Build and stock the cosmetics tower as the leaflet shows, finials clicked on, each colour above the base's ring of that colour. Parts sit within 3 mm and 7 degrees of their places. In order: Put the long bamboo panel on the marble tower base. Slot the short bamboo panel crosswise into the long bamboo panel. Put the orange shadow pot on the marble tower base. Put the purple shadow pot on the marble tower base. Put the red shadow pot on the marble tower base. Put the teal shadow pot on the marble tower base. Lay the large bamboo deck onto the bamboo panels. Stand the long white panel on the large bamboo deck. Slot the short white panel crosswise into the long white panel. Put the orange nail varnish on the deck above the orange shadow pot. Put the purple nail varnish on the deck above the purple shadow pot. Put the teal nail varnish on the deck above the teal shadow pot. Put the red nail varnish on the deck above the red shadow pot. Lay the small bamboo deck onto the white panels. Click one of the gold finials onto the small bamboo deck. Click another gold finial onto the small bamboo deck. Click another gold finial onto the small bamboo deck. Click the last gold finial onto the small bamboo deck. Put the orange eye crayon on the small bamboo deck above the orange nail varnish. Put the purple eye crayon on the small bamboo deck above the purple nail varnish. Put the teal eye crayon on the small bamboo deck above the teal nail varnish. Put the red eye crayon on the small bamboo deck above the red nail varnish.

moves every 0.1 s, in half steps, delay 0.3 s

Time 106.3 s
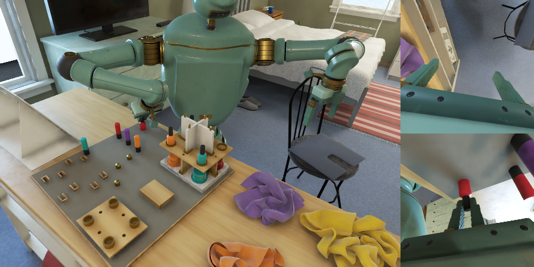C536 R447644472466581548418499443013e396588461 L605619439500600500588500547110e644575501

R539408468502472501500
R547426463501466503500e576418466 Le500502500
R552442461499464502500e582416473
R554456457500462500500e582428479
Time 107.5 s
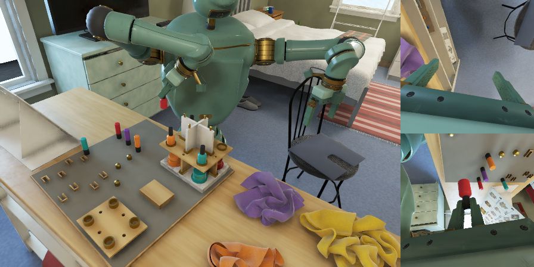C536 R472606453444581519467499406013e432549452 L606618439500600500588500547110e644574501

R556472458498462499500
R557472456498460499500
R557472456501460498500
R557472456501462498500
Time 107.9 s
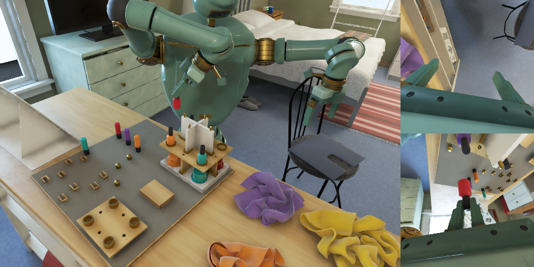C536 R484600443441581503495499400013e447541455 L606618439500600500588500547110e644574501

R557472456498462499500
R558474457498462499500
R558478457498462499500
R558490457498460499500e533516494
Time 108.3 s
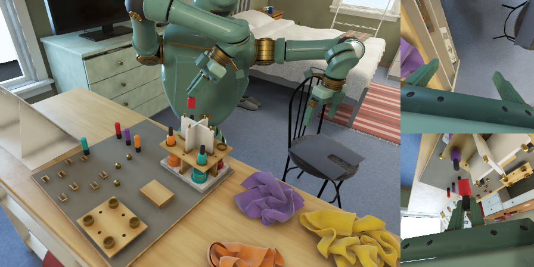C536 R497594433443581486523500403013e459537459 L606618439500600500588500547110e644574501

R558506457498460499500e530526484
R556536458501464498500
R552564463501468498500
R536590474498476499500
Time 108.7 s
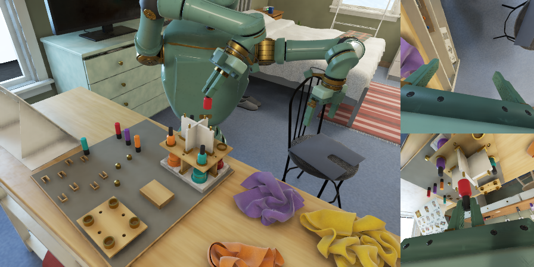C536 R509590424449581470550499413013e468537461 L606618439500600500588500547110e644575501

R522600483498484499500
R511588494501492498500
R504564500
R501534503
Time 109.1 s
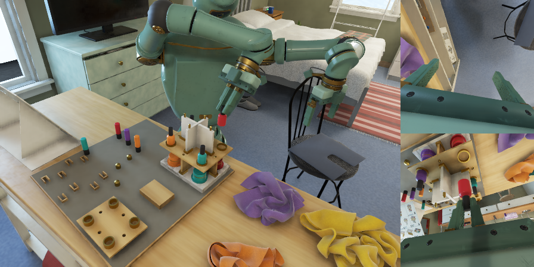C536 R520602416457580459568499426013e474546456 L606618439500600500588500547110e644575501

R499512502
hold
hold
R499508502
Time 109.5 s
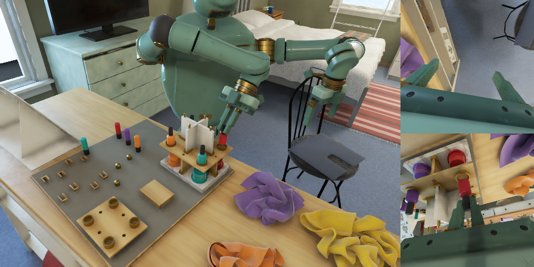C536 R521616415458581458570499429013e475554451 L606618439500600500588500547110e644575501

R499516502
R498516499
R498510499
R499508502e496510494
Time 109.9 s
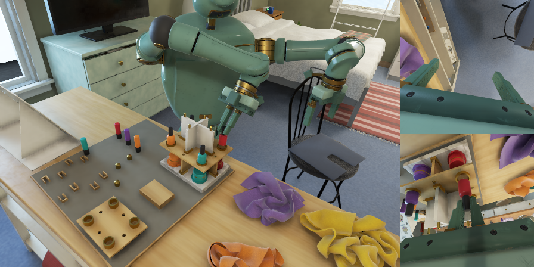C536 R521617415459581458570499429013e475555451 L606618439500600500588500547110e644575501

R499508502
R500506500
hold
hold
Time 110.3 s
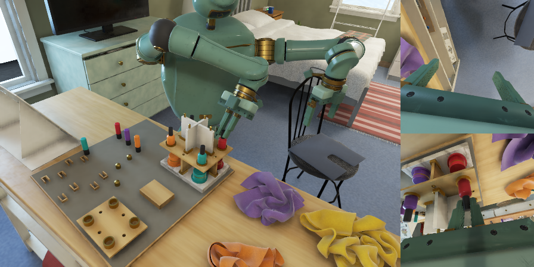C536 R521620415459581458570499429013e475557449 L606618439500600500588500547110e644574501

R499500502500498500517
hold
hold
hold
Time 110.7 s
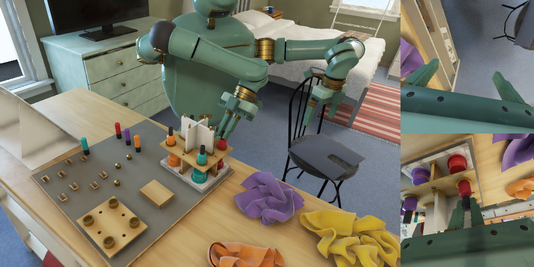C536 R521621415458581458570499429013e475557449 L606618439500600500588500547110e644574501

R500496500
R500478500
R498456499500502500500
R493430497500504500500
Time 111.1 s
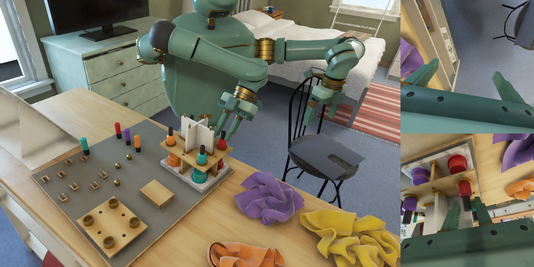C536 R521621415459581458571499429030e475557449 L606618439500600500588500547110e644574501

R483414493501504498510
R463416481501510496500
R440430467502516494500
R423460456503520493500
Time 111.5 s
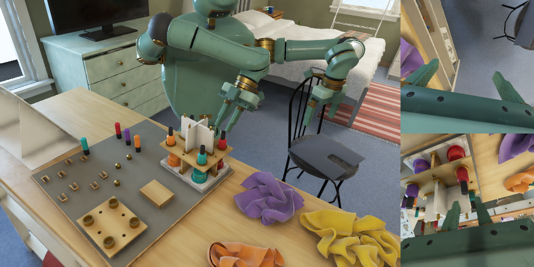C536 R520610414458581459570499428031e474552452 L606618439500600500588500547110e644574501

R414490452503522493500e438506484
R412514450505524493500e437520479
R412526450506524491500e440526478
R414532450503524493500
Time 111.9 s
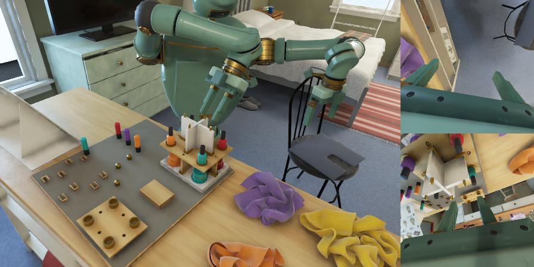C536 R507598407458584465560497420040e465545454 L606618439500600500588500547110e644574501

R415536453503522493500
R416536451503522493500
R415536453503522493500
R415538453503522493500
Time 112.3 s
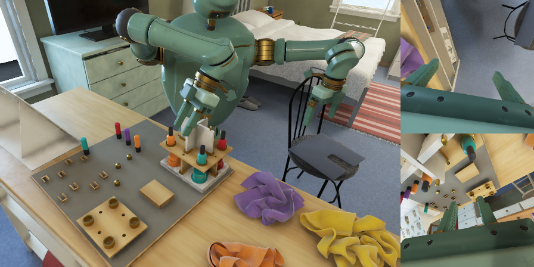C536 R488604396458587476545497411040e452550449 L606618439500600500588500547110e644575501

R418540452503522493500
R420542453501522492500
R421548455501520492500
R425556457503518493500
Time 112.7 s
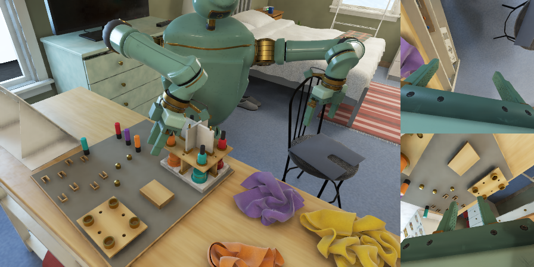C536 R470613385460591485529498404040e443557446 L606618439500600500588500547110e644575501

R432564460503518493500
R444574467502516494500
R457580474500512496500
R474572483499506497500
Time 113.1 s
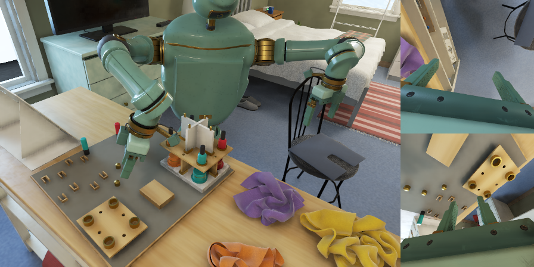C536 R453624375464593494514499401040e438567443 L605618439500600500588500547110e644575501

R489556491
R499530497
hold
hold
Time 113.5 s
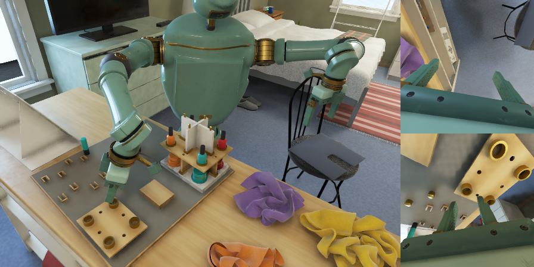C536 R444640370467594498506500400040e439579440 L605618439500600500588500547110e644575501

R500498500500502500500
hold
R501506503500500500500
R501520503
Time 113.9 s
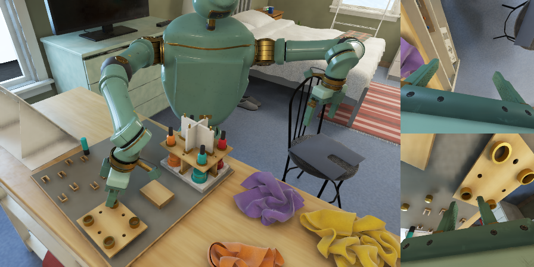C536 R444643370466594497506499400040e439582439 L605618439500600500588500547110e644575501

R500526500
R500522500
R501512503
R501506503
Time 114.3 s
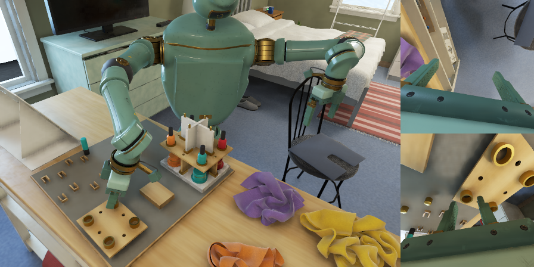C536 R444646370466594498506500400040e440583439 L605618439500600500588500547110e644575501

R500502500500500500496
R500502500
R499502502500500500464
hold
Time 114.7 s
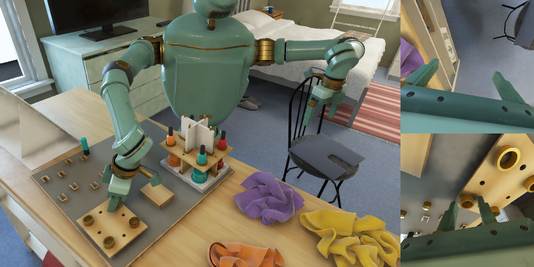C536 R445648370466594498506500400040e440585439 L605618439500600500588500547110e644575501

R499500502
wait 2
R500480500
R501456503
R505428509
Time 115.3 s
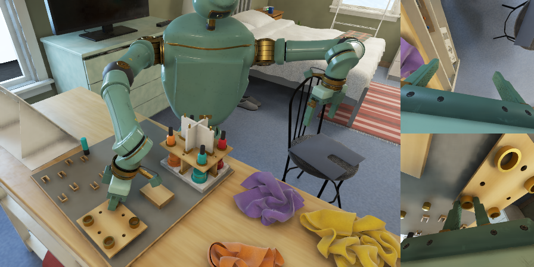C536 R445649370466594498506500400025e440585439 L606618439500600500588500547110e644575501

R512412518
R526408532
R539416544
R547424555e482446519
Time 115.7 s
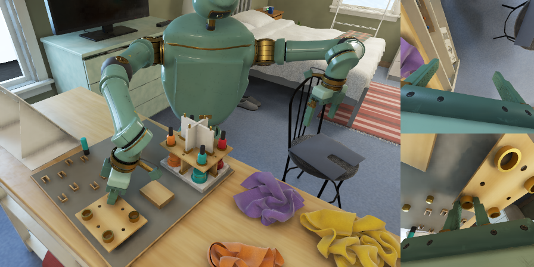C536 R445641370466594498506500400025e439580439 L606619439500600500588500547110e644575501

R551432561
R555440567
R560448571
R563452573
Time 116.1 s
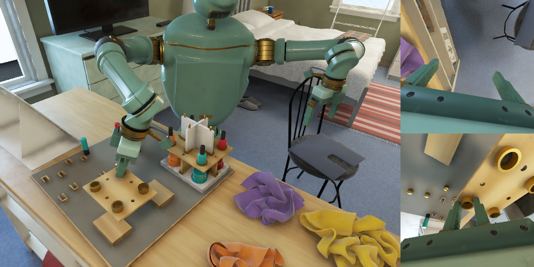C536 R453623379466594497506499400025e435567443 L606618439500600500588500547110e644575501

R563456573
R563458573
R564458576
R564458576
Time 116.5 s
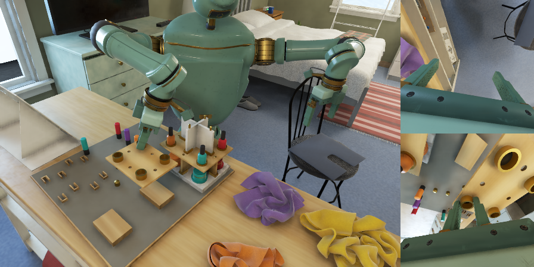C536 R465611393466594497506499400025e434557447 L606619439500600500588500547110e644574501

R564460576
R566464576
R566470576
R566486576
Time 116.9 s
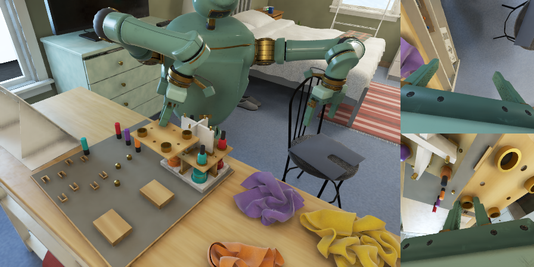C536 R478603409466594497506499400025e437550451 L606618439500600500588500547110e644574501

R561502572
R544524552e526520484
R525536529e510530480
R508526512
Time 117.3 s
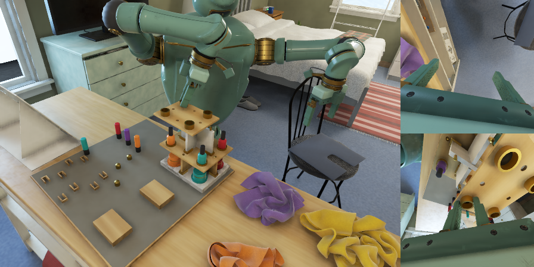C536 R492597425466594497506499400025e443546452 L606618439500600500588500547110e644574501

R502508505
hold
hold
R500504500
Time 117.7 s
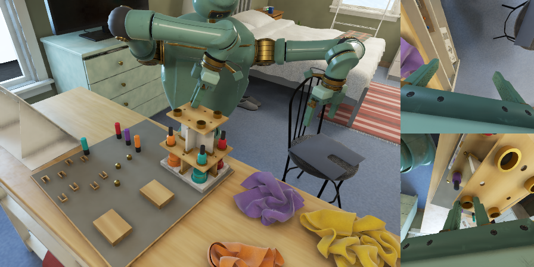C536 R499603432466594498506500400025e447550450 L606619439500600500588500547110e644575501

R502510501
R501510503
R499510502
R500514500
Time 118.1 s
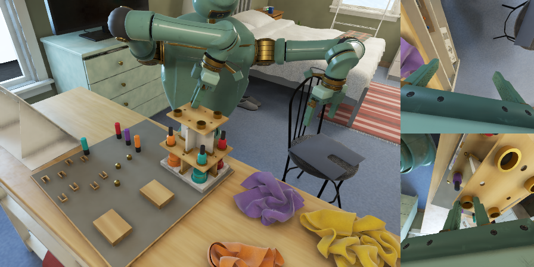C536 R499603432466594498506500400025e447550449 L606618439500600500588500547110e644575501

R500520500
R499514502
hold
hold
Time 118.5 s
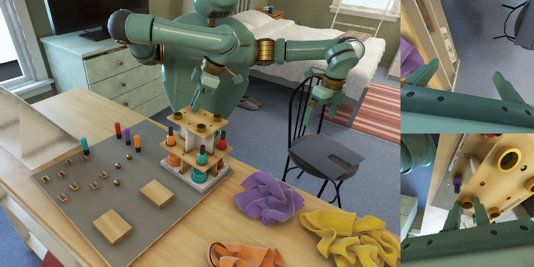C536 R499606432466594498506500400025e447552448 L606618439500600500588500547110e644575501

R500500500500500500515
hold
hold
hold
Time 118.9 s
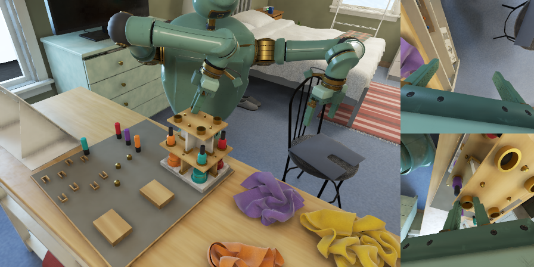C536 R499608432466594498506500400025e446553448 L606618439500600500588500547110e644575501

R499488502
R499468502
R489450496499506497489
R472440484497516497500
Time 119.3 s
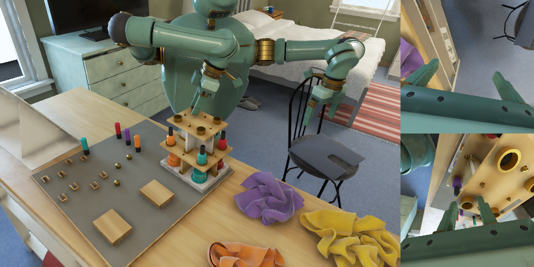C536 R499608432466594498506500400040e447553448 L606618439500600500588500547110e644575501

R453452472496526494500
R443478466495534491500
R438502462493538491500
R437516459493536491500
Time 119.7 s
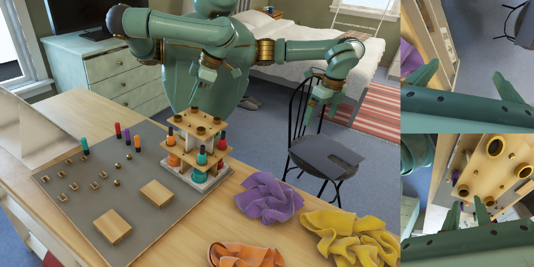C536 R497600431467594498503499400029e444548451 L606618439500600500588500547110e644575501

R436522461495536491500
R438524462496536490500
R438524462493538491500
R437524459493538491500
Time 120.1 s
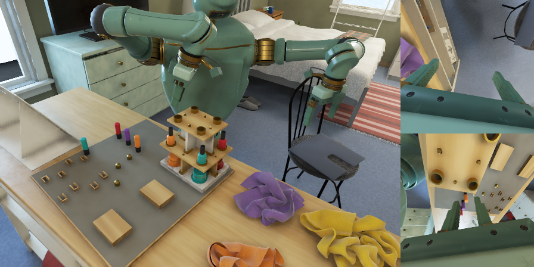C536 R483598422475597502474496403029e432550452 L606619439500600500588500547110e644575501

R437526459493536491500e448540505
R437526459493536491500
R438526462493536491500
R438530460493536491500
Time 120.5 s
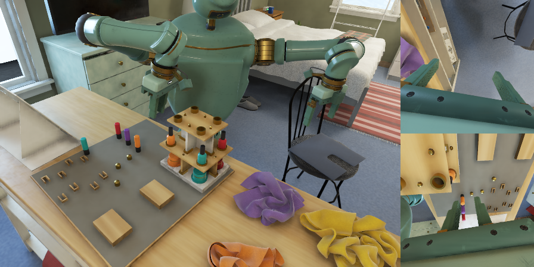C536 R471602415482598504451495413029e420557453 L605618439500600500588500547110e644575501

R438544460493536491500
R438560460493536491500
R445576465495532491500
R455592471494526493500
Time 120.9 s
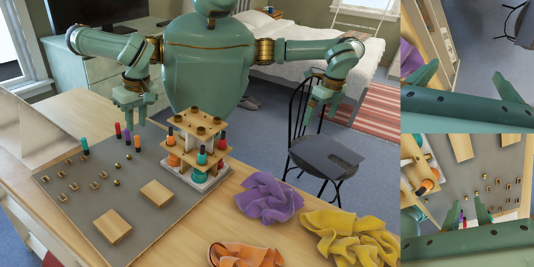C536 R456609405492600504427496432029e411565454 L606618439500600500588500547110e644575501

R468602478496520494500
R477606487497514497500
R488596493
R496578499498502499500
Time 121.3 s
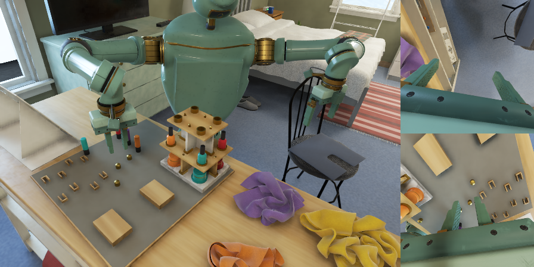C536 R444625397498600501412499452029e404576456 L605618439500600500588500547110e644575501

R500550500
R500522500498500499500
hold
hold
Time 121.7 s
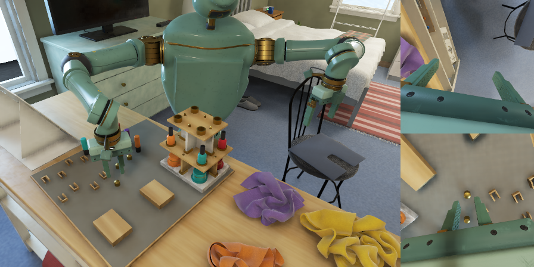C536 R441646394500600500409500458029e402587456 L605618439500600500588500547110e644575501

hold
hold
R499512502
R499524502500500500495
R499526502
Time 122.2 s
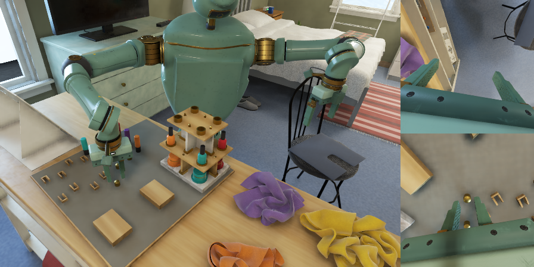C536 R441649394500600500409500458029e402589456 L605618439500600500588500547110e644575501

R500518500500500500490
R500510500
R499508502500500500482
R500506500
